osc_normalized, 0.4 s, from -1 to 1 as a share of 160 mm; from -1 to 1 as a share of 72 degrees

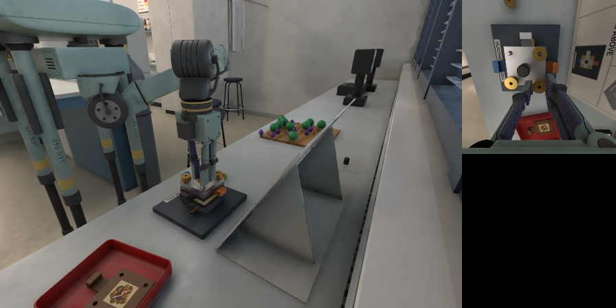R 633 -29 124, 0 0 -100, 100 -1 0, 24. Base. Camera 953 -372 386, -52 75 -42, 82 57 -1

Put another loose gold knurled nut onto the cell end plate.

[0.002, -0.002, -0.055, 0.000, 0.000, 0.000, 0.73, 0.000, 0.000, 0.000]
